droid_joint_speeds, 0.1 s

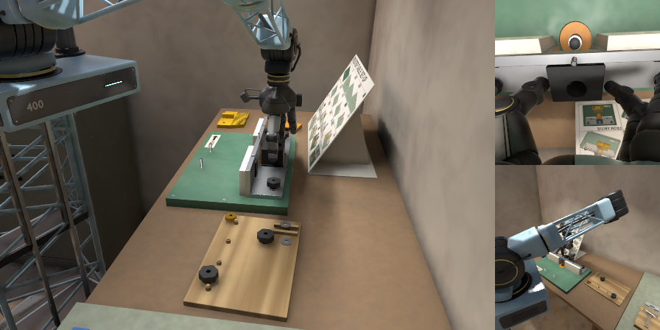R joints 2 71 67 113 -81 62 -3, 481 426 81, 0 0 -100, -29 96 0, 90, tips 0 -58 176, 30 121 160, 0 56 178, -30 117 164. Torso joints 587. Base. Camera 943 -490 518, -47 77 -44, 86 52 -1

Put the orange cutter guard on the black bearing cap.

[-0.02, 0.02, -0.03, -0.01, -0.03, -0.02, 0.01, 0.41, 0.000, 0.000, 0.000, 0.000, 0.011, -0.002, 0.000, 0.000, 0.000, 0.000, 0.000, 0.000, 0.001, 0.000, 0.000, 0.00]
